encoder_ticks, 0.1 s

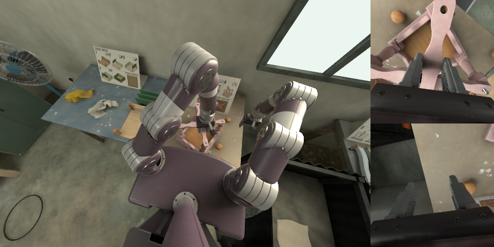R joints 15 63 3 91 0 22 -15, 482 -300 882, 0 0 -100, 0 100 0, 62. L joints -35 42 -8 130 11 18 46, 321 -9 1000, -6 -3 -100, -38 93 -1, 37. Torso joints 820. Base. Camera 4 15 1675, 44 12 -89, 26 -97 0
2215,2769,2087,3088,2053,2295,1879,62,1650,2524,1955,3530,2175,2252,2576,37,820,0,0,2048

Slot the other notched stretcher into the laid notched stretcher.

2215,2770,2087,3087,2053,2296,1879,62,1654,2530,1956,3523,2198,2255,2550,27,820,0,0,2048
